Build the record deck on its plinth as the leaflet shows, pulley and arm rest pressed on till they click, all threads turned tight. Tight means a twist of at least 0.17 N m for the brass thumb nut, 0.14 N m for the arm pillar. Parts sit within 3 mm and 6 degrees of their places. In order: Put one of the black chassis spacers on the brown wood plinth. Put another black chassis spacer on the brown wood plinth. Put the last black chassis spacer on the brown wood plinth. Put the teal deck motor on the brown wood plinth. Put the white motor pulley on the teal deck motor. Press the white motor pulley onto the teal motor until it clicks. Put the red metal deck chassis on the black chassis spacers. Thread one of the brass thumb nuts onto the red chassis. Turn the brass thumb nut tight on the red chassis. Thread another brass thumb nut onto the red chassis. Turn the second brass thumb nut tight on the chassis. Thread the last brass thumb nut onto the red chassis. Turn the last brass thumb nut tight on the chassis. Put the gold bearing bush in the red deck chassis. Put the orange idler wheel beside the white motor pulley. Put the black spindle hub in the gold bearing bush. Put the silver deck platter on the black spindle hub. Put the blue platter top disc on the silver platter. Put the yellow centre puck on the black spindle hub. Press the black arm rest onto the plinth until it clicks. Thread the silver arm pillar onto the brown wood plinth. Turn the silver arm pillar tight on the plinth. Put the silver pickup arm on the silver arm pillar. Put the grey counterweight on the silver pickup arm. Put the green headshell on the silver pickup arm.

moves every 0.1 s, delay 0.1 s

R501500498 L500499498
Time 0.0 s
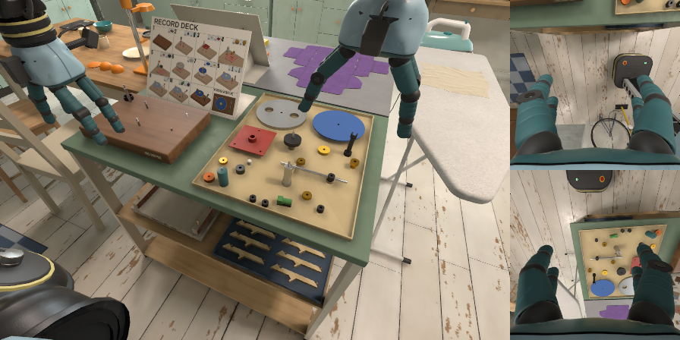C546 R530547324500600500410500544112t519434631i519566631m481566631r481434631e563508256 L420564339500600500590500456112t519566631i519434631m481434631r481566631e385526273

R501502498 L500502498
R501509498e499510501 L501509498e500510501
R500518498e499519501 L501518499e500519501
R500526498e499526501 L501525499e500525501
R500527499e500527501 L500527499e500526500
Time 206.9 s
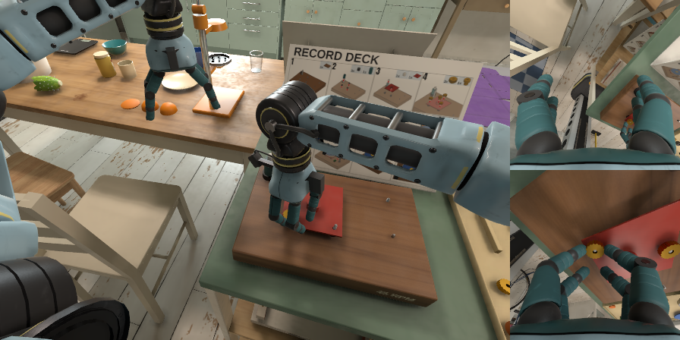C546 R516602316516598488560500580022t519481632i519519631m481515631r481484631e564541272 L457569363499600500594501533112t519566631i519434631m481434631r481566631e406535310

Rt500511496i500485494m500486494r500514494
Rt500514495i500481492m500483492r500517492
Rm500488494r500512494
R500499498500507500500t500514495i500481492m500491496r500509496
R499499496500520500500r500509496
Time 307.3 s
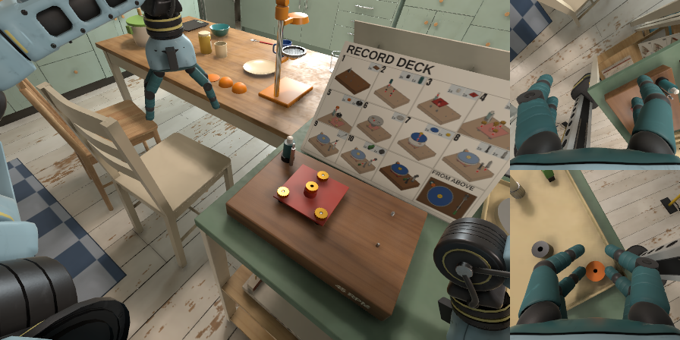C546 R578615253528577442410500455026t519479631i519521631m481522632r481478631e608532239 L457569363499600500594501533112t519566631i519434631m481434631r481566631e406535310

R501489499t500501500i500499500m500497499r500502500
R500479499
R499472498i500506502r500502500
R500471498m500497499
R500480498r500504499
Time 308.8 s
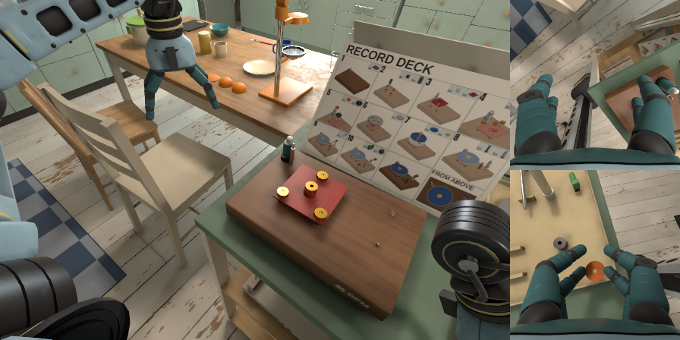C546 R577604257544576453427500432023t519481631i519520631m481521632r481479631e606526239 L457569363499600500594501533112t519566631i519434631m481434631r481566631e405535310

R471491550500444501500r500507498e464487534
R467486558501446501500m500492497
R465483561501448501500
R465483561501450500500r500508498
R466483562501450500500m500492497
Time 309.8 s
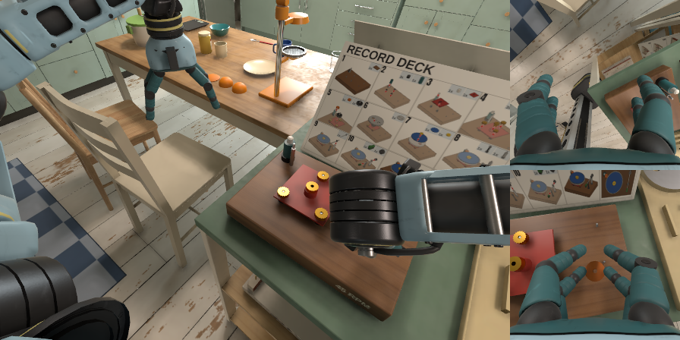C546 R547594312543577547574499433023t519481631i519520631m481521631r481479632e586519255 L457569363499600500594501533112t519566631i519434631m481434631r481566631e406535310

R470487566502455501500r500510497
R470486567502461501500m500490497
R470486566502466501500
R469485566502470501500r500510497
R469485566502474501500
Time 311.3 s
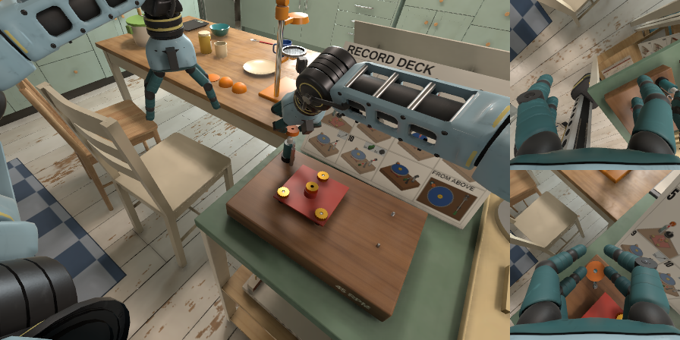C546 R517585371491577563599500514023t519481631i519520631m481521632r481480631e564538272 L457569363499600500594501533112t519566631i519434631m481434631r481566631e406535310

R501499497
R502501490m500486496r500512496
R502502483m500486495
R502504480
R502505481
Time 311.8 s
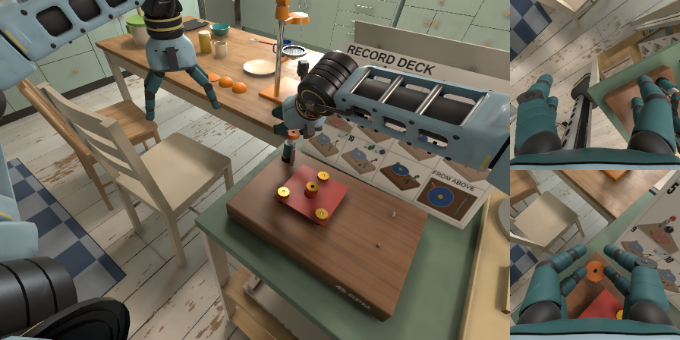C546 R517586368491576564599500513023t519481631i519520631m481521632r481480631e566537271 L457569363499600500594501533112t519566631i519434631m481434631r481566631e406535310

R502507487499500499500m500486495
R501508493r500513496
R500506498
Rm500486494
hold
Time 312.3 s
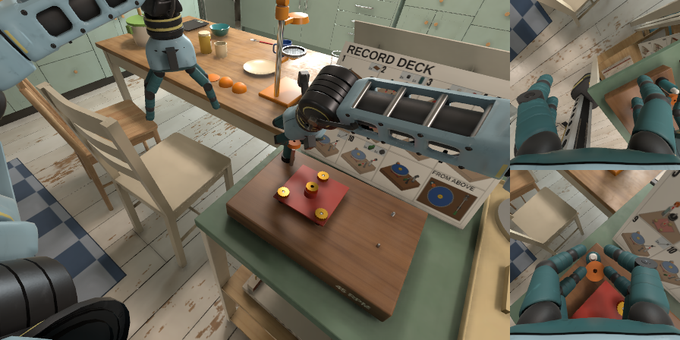C546 R517589364492577563599499514023t519481631i519520631m481521632r481480631e570535270 L457569363499600500594501533112t519566631i519434631m481434631r481566631e406535310

Rm500485494r500514495
hold
hold
R501505498
R501509498
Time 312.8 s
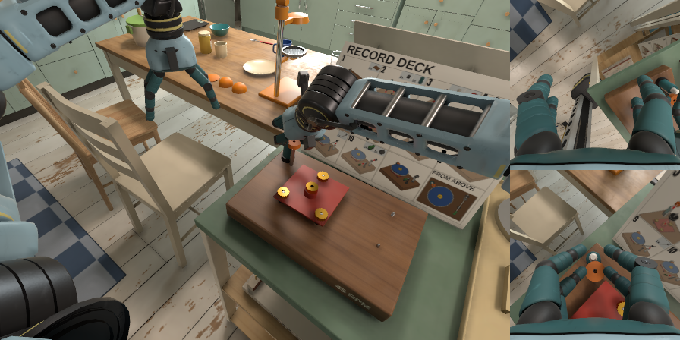C546 R517589364492577563599499514023t519481631i519520631m481521631r481480631e570536270 L457569363499600500594501533112t519566631i519434631m481434631r481566631e406535310

R501508498m500484495
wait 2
Rr500515495
hold
Rt500494500i500506500m500490496r500509496
Rt500482500i500518500m500503498r500495498
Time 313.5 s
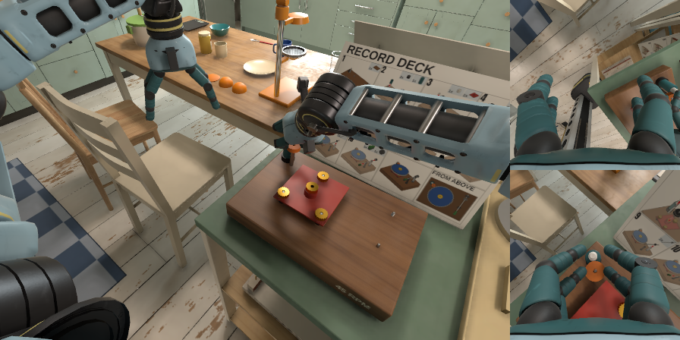C546 R517592364492577563599499514023t519481631i519520631m481520631r481480631e570537270 L457569363499600500594501533112t519566631i519434631m481434631r481566631e406535310

Rt500478500i500521500m500512499r500487499
Rm500515500r500484500
Rm500516501r500484501
Rm500512501r500488501
Rm500508501
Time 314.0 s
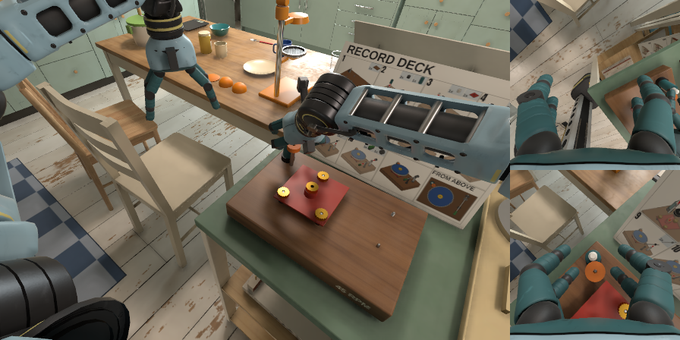C546 R517592364492577563599499514064t519459631i519539631m481532630r481467630e570537270 L457569363499600500594501533112t519566631i519434631m481434631r481566631e406535310

Rm500505500
hold
hold
R500498498
R500489498
R501480498
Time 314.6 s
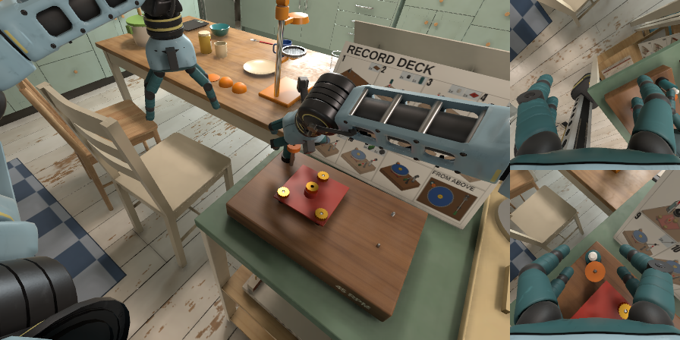C546 R517592364492577563599499514067t519458631i519541631m481542631r481458631e570537270 L457569363499600500594501533112t519566631i519434631m481434631r481566631e406535310

R505481495500502500500
R509488490500506500500e504487494
R517498481499520501500
R525504473499535501500
R533508467498549500500
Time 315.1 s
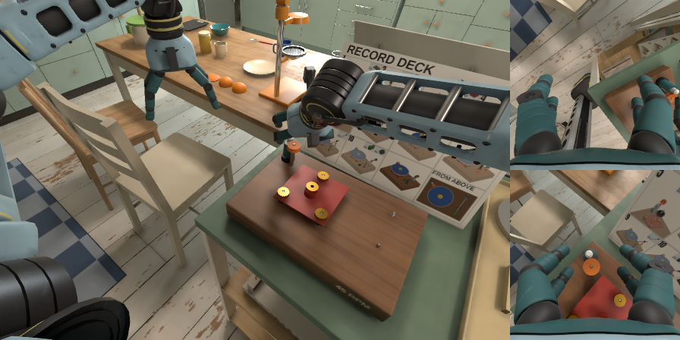C546 R520586361497577563600500504068t519458631i519541631m481542631r481458631e571531268 L457569363499600500594501533112t519566631i519434631m481434631r481566631e406535310

R538508463498556500500
R539507464498560500500
R539505466498561501500
R538504468498562501500
R537503469498562502500
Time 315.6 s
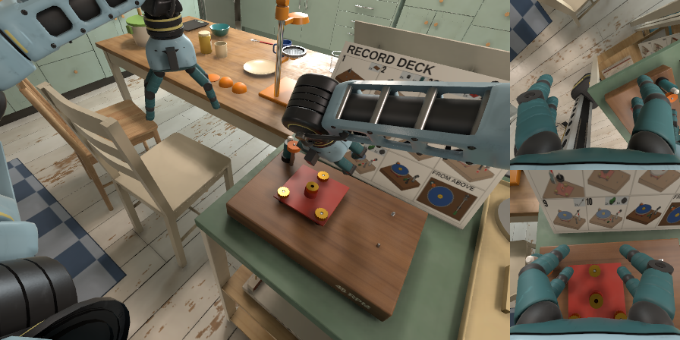C546 R538589346543579543570501428068t519458631i519542631m481542631r481458631e565527268 L457569363499600500594501533112t519566631i519434631m481434631r481566631e406535310

R537503469498562502500
R538503469499561502500
R540506466499561502500
R543508462500561502500
R547512456500561502500
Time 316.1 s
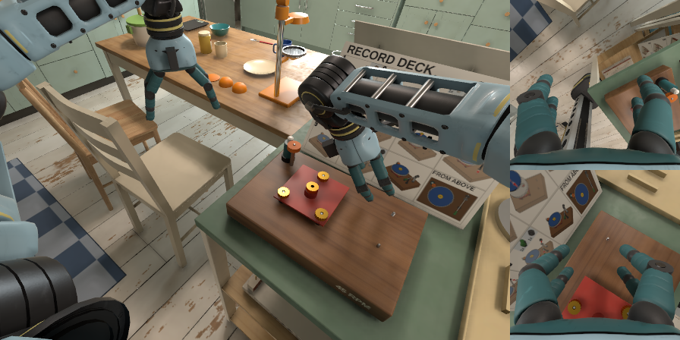C546 R554591333557582496491501400068t519458631i519542631m481542631r481458631e563534271 L457569363499600500594501533112t519566631i519434631m481434631r481566631e406535310

R550515451500561502500e546508488
R553518447500559501500
R555518446501557501500
R557516445501554501500
R559514445501552501500
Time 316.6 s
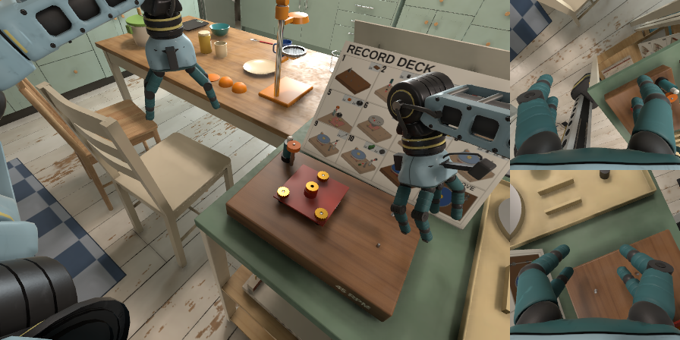C546 R575597312528584454414501449068t519458631i519542631m481542631r481458631e585536264 L457569363499600500594501533112t519566631i519434631m481434631r481566631e406535310

R561511447501550501500
R563507449501547501500
R565501452501545500500
R567495456501542500500
R569490460501539499500
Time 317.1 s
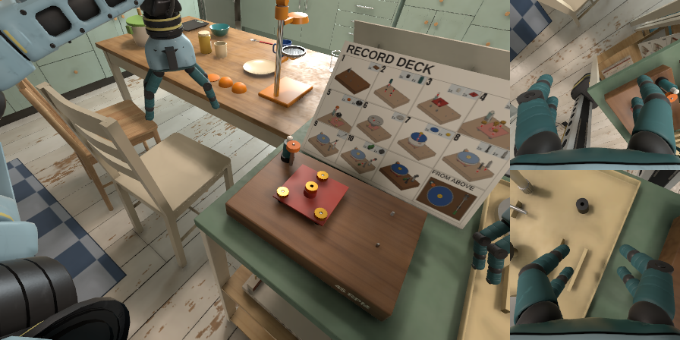C546 R604603288484586451405500531068t519458631i519542631m481542631r481458631e610538239 L457569363500600500594501533112t519566631i519434631m481434631r481566631e405535310

R570486464500536499500
R566484469500527499500
R560484474500518499500
R547489481
R533495487
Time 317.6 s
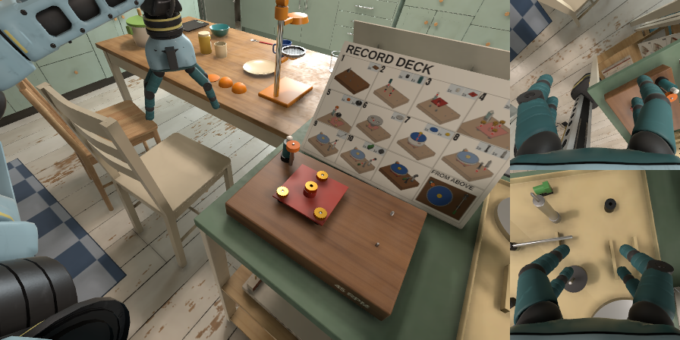C546 R635597274462586467432499573068t519458631i519542631m481542631r481458631e616541226 L457569363499600500594501533112t519566631i519434631m481434631r481566631e405535310

R518499493
hold
hold
hold
hold
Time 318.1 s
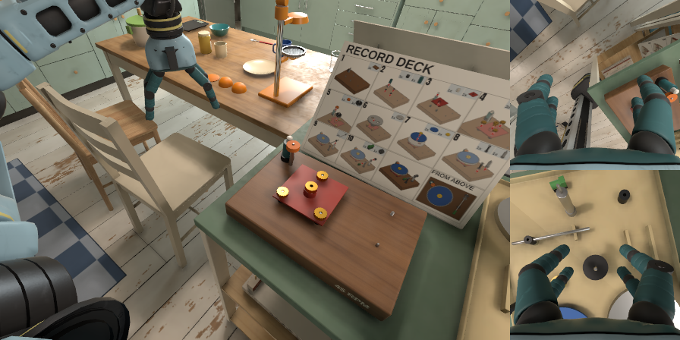C546 R644596270462587467434500575068t519458631i519542631m481542631r481458631e615542229 L457569363499600500594501533112t519566631i519434631m481434631r481566631e405535310

hold
hold
hold
R498499500
hold
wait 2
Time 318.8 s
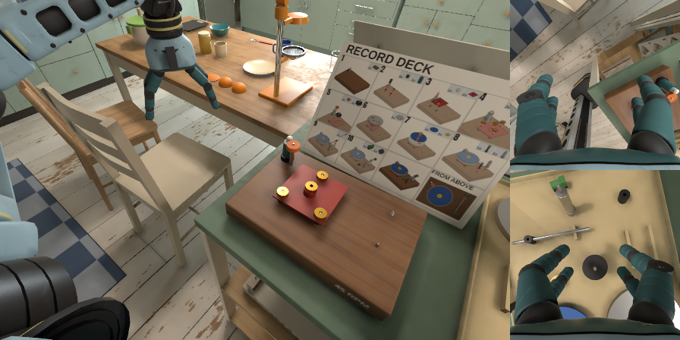C546 R644596271463587467434500575068t519458631i519542631m481542631r481458631e615542230 L457569363499600500594501533112t519566631i519434631m481434631r481566631e405535310

hold
R499509498
R499518497
R499526498
R499529498e500509506
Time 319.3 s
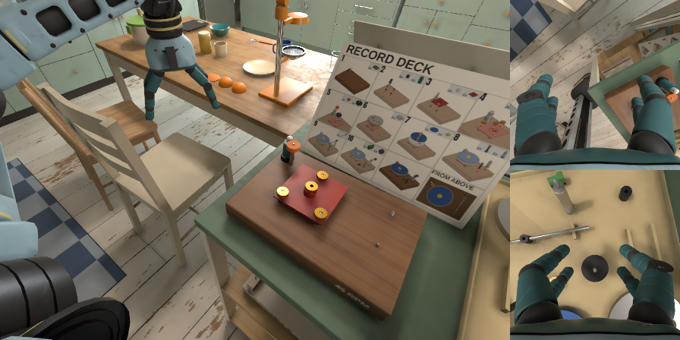C546 R644600270463587467434500575068t519458631i519542631m481542631r481458631e616543229 L457569363499600500594501533112t519566631i519434631m481434631r481566631e405535310

R500526499
R500520499
R499511499
R499505499
hold
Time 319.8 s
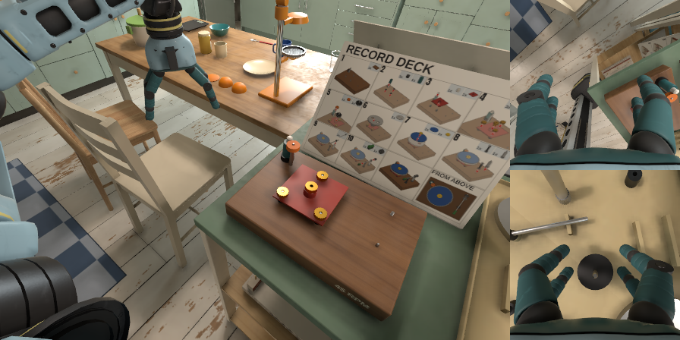C546 R644609270462587467434500575068t519458631i519542631m481542631r481458631e615547231 L457569363499600500594501533112t519566631i519434631m481434631r481566631e405535310

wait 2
Rt500505500i500495500m500495500r500505500
hold
Rt500505500i500495500m500495500r500505500
Rt500505500i500495500m500495500r500505500
Rt500505500i500496500m500495500r500505500
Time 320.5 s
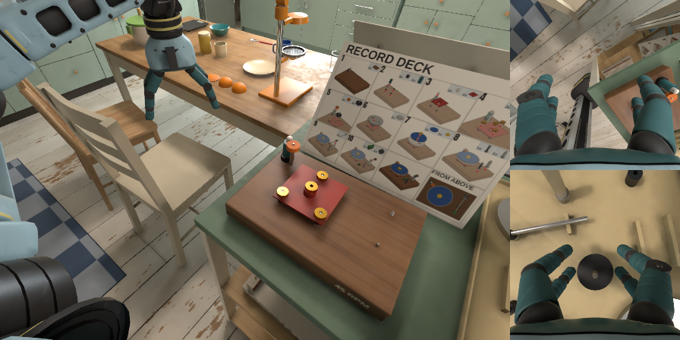C546 R644609270463587467434500575059t519462631i519538631m481538631r481462631e615547231 L457569363499600500594501533112t519566631i519434631m481434631r481566631e405535310

Rt500506499i500491499m500491499r500509499
Rt500502500i500498500m500497500r500502500
hold
Rr500501500
Rr500502500
Rm500497500
hold
R499496499r500503500
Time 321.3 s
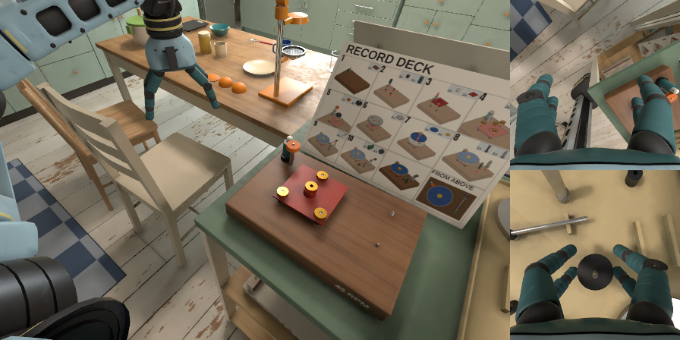C546 R644609270463587467434500575049t519467631i519533631m481535631r481466631e615547231 L457569363499600500594501533112t519566631i519434631m481434631r481566631e405535310

R499489498m500496500
R499483498
R499480498r500504499
R499478499m500496500
R498478499
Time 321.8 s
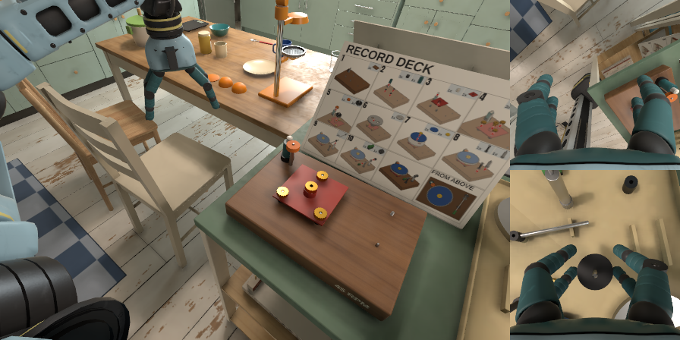C546 R644604270463587467434500575049t519467631i519533631m481534631r481466631e616545230 L457569363499600500594501533112t519566631i519434631m481434631r481566631e405535310

R499482499
Rr500504500
R499496499m500495499r500505500
hold
hold
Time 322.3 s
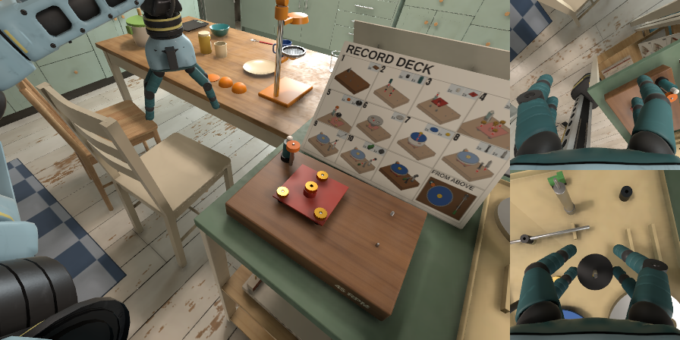C546 R644598270463587467434500575049t519467631i519533631m481534631r481466631e615542229 L457569363499600500594501533112t519566631i519434631m481434631r481566631e405535310

R492499503500494500500m500495499
R484500508500485500500r500506499
R471502515500469500500m500494499
R461503521500454500500
R452502527500444500500r500506499
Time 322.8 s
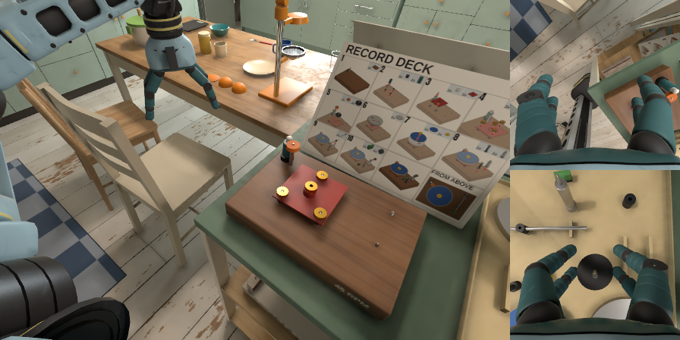C546 R637599274472587459417500556049t519467631i519533631m481534631r481466631e615541230 L457569363499600500594501533112t519566631i519434631m481434631r481566631e405535310

R447500529500440500500
R444496530500438500500e486482520
R443493529500438500500r500507499e484481520
R443490529500438501500e483481520
R444489528500438501500m500493499e483483518
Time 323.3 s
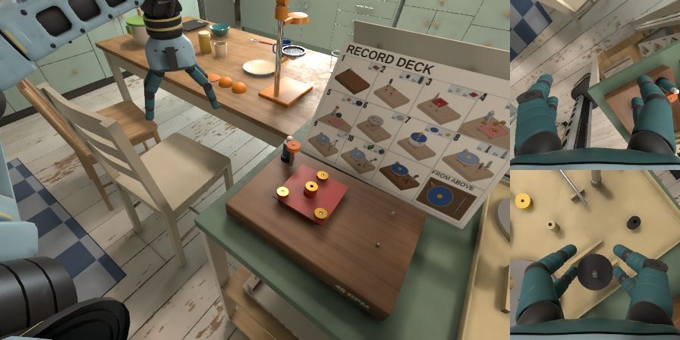C546 R616599286515586452404501472049t519467631i519533631m481534631r481466631e610534237 L457569363499600500594501533112t519566631i519434631m481434631r481566631e405535310

R446489528500438501500e484483514
R447489527500439501500
R448490526500439501500r500507499
R449491526500438501500
R451493525500438501500r500508499
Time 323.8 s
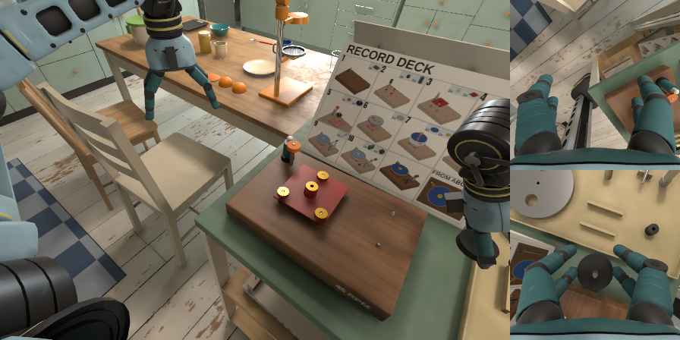C546 R590593301550586490480500402049t519467631i519533631m481534631r481466631e603526243 L457569363499600500594501533112t519566631i519434631m481434631r481566631e406535310

R452494526500438501500e496493500
R451495527501438501500e498495499
R449495528501438501500m500492499e499499500
R445494531501438501500e500503503
R441492534500439502500e497507508
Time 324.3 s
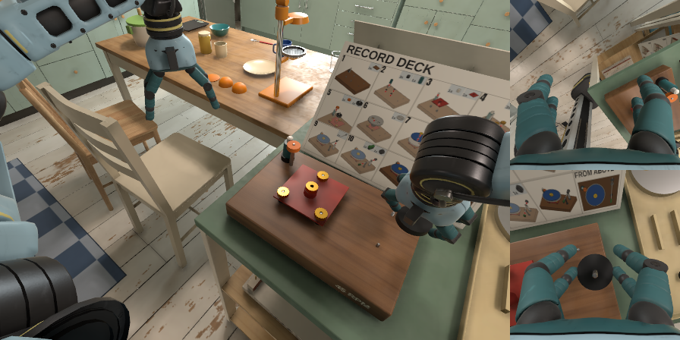C546 R566591314536586535571499430049t519467631i519533631m481534631r481466631e600523245 L457569363499600500594501533112t519566631i519434631m481434631r481566631e406535310

R438488538500443502500e492508515
R437486539501448502500m500492500e486509521
R439485539501459502500r500509499
R444487536501470502500
R455493528501483502500m500491499
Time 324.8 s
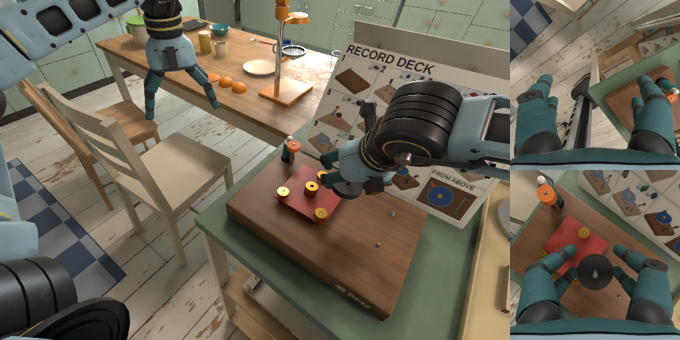C546 R536586331500587549600498503049t519467631i519533631m481534632r481466631e594525252 L457569363499600500594501533112t519566631i519434631m481434631r481566631e406535310

R467499520
R483501511
R494501504
hold
Rm500490498
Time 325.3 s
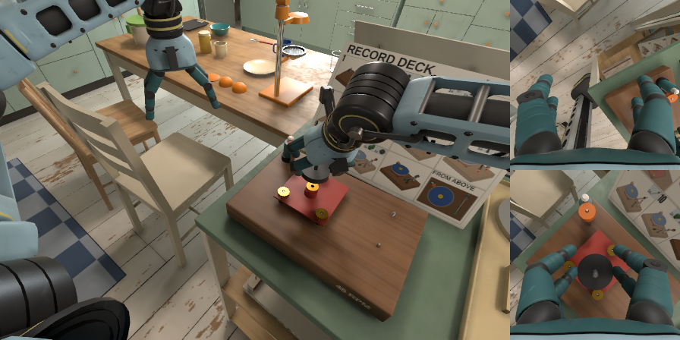C546 R525586338494587549599499514049t519467631i519533631m481534632r481467631e585528260 L457569363499600500594501533112t519566631i519434631m481434631r481566631e406535310

hold
hold
hold
R502499499r500510499
hold
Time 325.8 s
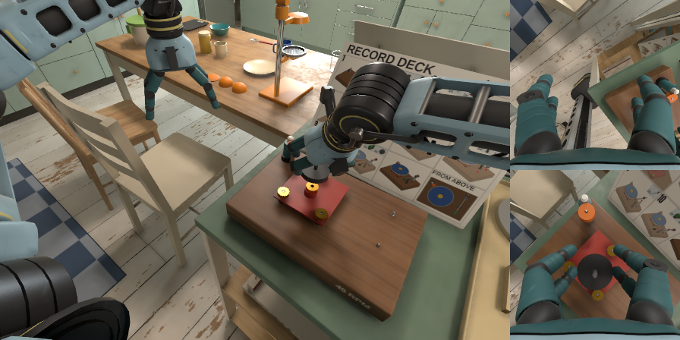C546 R525586338494587549599500513049t519467631i519533631m481533631r481466631e585528260 L457569363499600500594501533112t519566631i519434631m481434631r481566631e406535310

hold
hold
R501503497m500490498
R501508497501500500500
R501510497
R501509497r500511499
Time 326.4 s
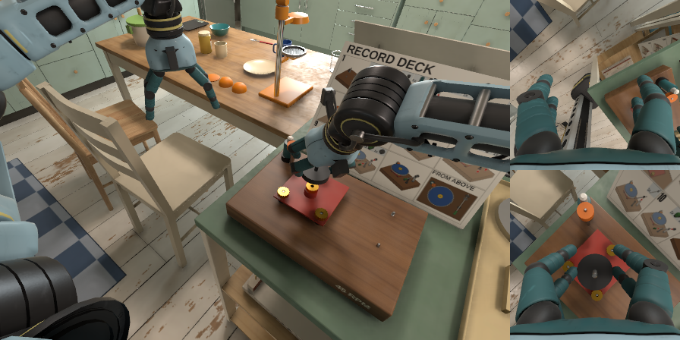C546 R525587338494587550599500513049t519467631i519533631m481533631r481466631e586529260 L457569363499600500594501533112t519566631i519434631m481434631r481566631e406535310

R500505498
Rr500511498
hold
hold
Rr500511498
hold
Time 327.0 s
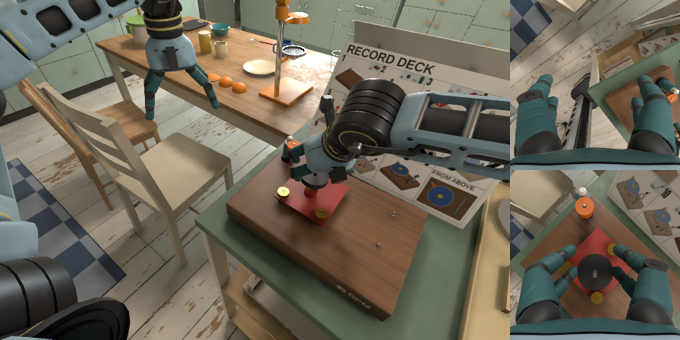C546 R525590338494586550599500513049t519467631i519533631m481534631r481467631e586529261 L457569363499600500594501533112t519566631i519434631m481434631r481566631e406535310

hold
R500499498r500511498
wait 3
R501506498
R501512498m500489498r500511498
R501515498
R501513498
R500507498
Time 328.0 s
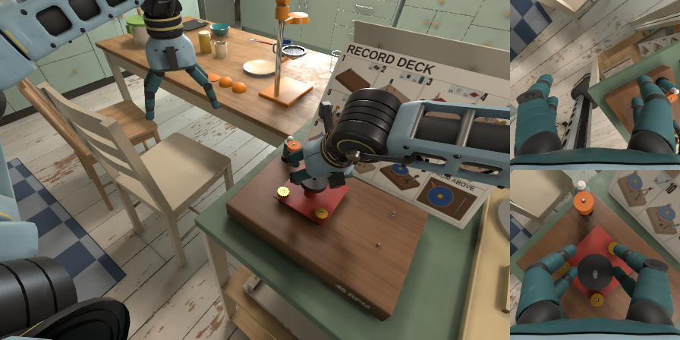C546 R525593338494586550599500513049t519467631i519533631m481534631r481467631e586531261 L457569363499600500594501533112t519566631i519434631m481434631r481566631e406535310

R500503498
hold
Rm500489498
Rr500512498
Rt500494500i500506500m500495499r500506499
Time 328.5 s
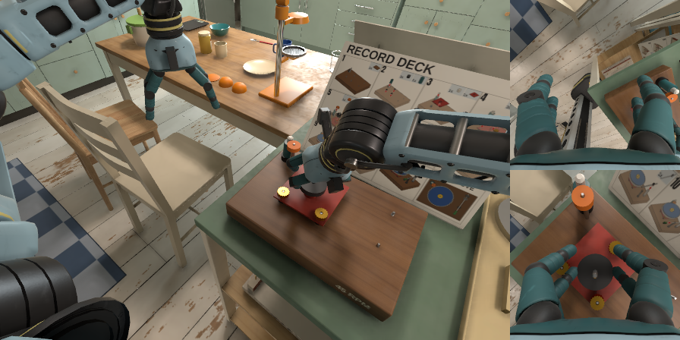C546 R525595338494586550599500513049t519467631i519533631m481533631r481467631e586532262 L457569363499600500594501533112t519566631i519434631m481434631r481566631e406535310

Rt500486500i500514500m500505500r500496500
Rm500507501r500493500
Rm500509501r500491500
Rm500509500r500490500
Rm500507500r500492500
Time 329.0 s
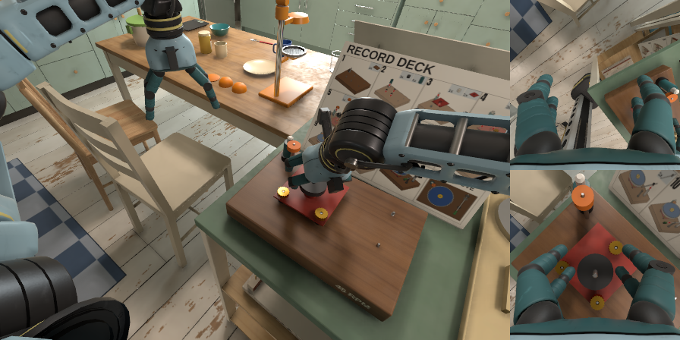C546 R525595338494586550599500513075t519454631i519545631m481540632r481461631e586532262 L457569363499600500594501533112t519566631i519434631m481434631r481566631e406535310

hold
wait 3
R500497499
R500488499
R501478499
R502473498
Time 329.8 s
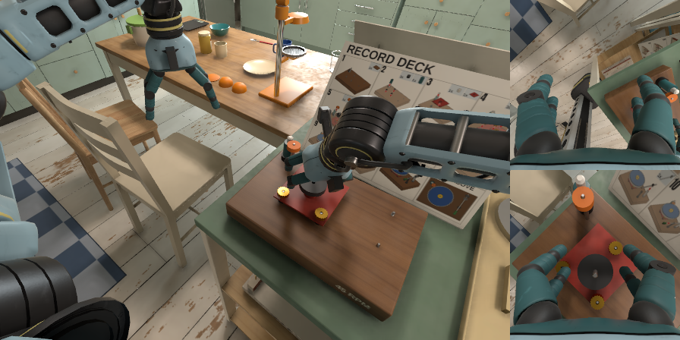C546 R525594338494586550599500513077t519454631i519547631m481546632r481454631e586531261 L457569363499600500594501533112t519566631i519434631m481434631r481566631e406535310

R505475497
R516484494499501500500
R531494491499503500500
R550502486498505500500e529499476
R563507481498507500500
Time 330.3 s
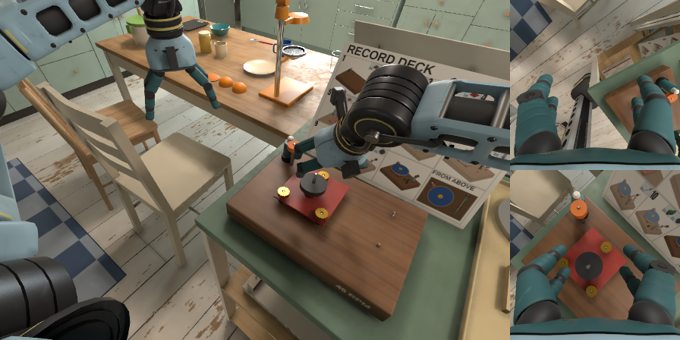C546 R530585336494587550599500512077t519454631i519547631m481546632r481453631e590528258 L457569363500600500594501533112t519566631i519434631m481434631r481566631e406535310

R571510478497508499500
R573511477497509499500
R574512477496510500500
R573514476496511500500
R573514475496512500500e524510461
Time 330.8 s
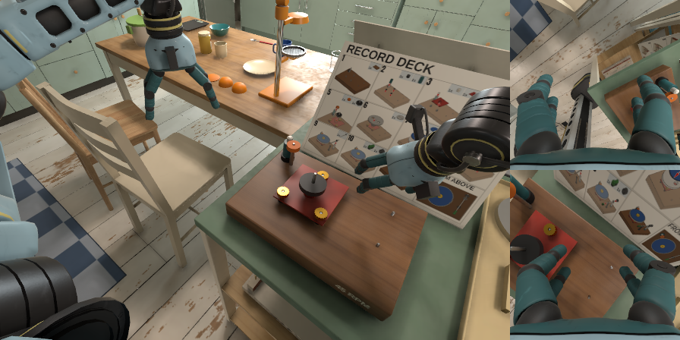C546 R561590328500588547600500500077t519454631i519547631m481546632r481453631e607531241 L457569363500600500594501533112t519566631i519434631m481434631r481566631e406535310

R573514473496512500500
R573513473496513500500
R573513473495513500500
R573513475495513500500
R574512478496512500500
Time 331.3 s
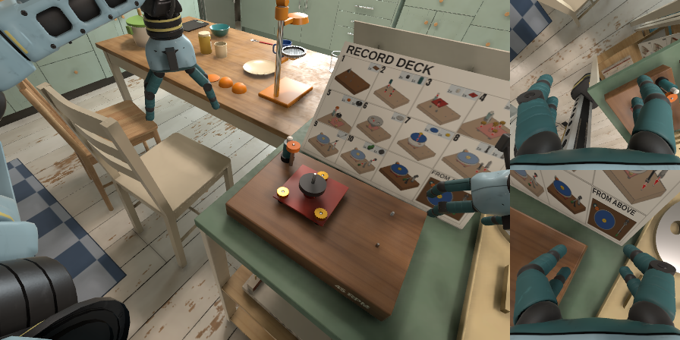C546 R591596319507591542599501483077t519454631i519547631m481546632r481453631e616537223 L457570363499600500594501533112t519566631i519434631m481434631r481566631e405535310

R575511485497511500500e504508485
R576511493497511500500
R576510504497510500500
R575511513497509500500
R569512521498507500500
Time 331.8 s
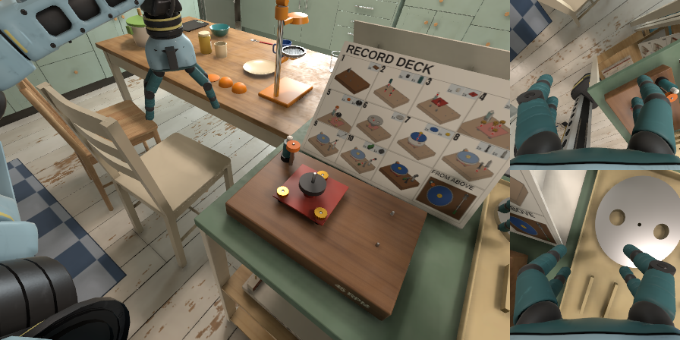C546 R629601313512593534593501464077t519454631i519547631m481546632r481453631e618541218 L457569363499600500594501533112t519566631i519434631m481434631r481566631e405535311

R561513524499505499500
R546513522
R531513516
R516509509
hold
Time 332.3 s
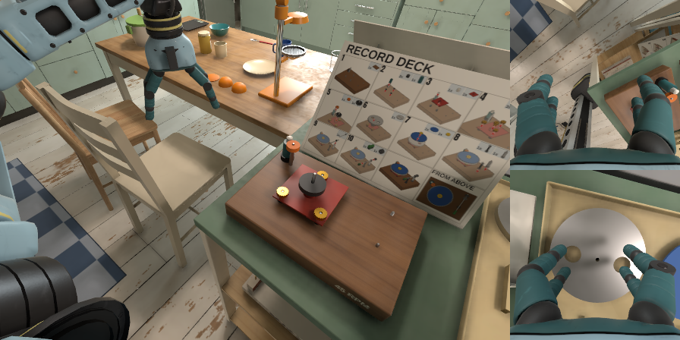C546 R654607322513594530591501458077t519454631i519547631m481546632r481453631e613547236 L457569363499600500594501533112t519566631i519434631m481434631r481566631e405535310

R501501500
hold
hold
hold
hold
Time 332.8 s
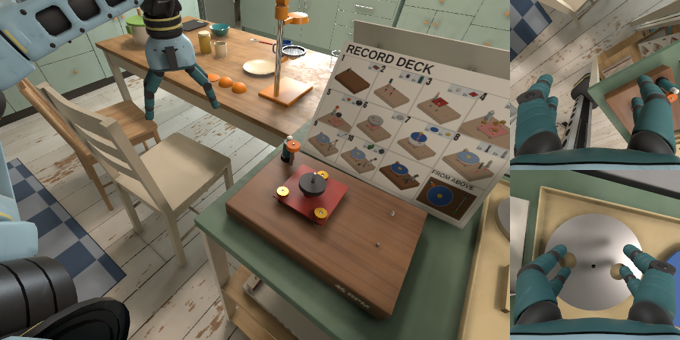C546 R656609323515594531591500458077t519454631i519547631m481546632r481453631e612549238 L457569363499600500594501533112t519566631i519434631m481434631r481566631e405535310

R499499500
R498499500
hold
hold
hold
R500507498500509500500
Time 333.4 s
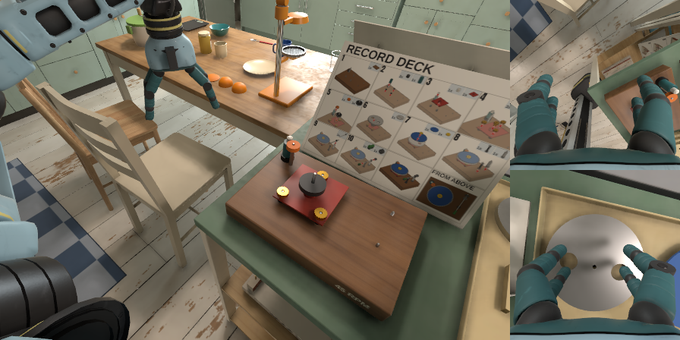C546 R655609324515594531591500458077t519454631i519547631m481546632r481453631e612549238 L457569363499600500594501533112t519566631i519434631m481434631r481566631e405535310

R500514497500517500500
R500519498500516500500
R500519498
R499513499
hold
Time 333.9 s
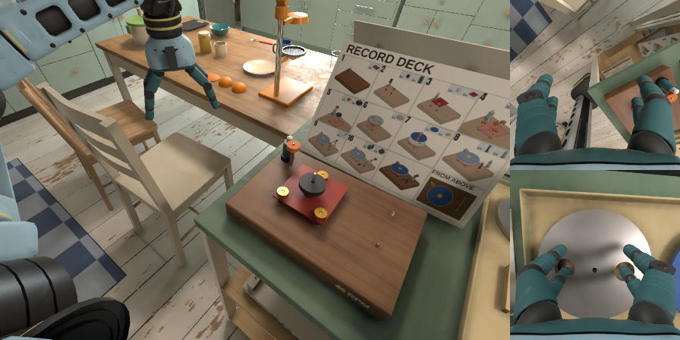C546 R656614323519594528583500444077t519454631i519547631m481546632r481453631e612550239 L457569363499600500594501533112t519566631i519434631m481434631r481566631e405535310

hold
hold
hold
R499499499500497500500t500505500i500494500m500496500r500506500
R499499499500494500500t500512500i500488500m500490500r500512500
R499499499501493500500i500488500m500490500
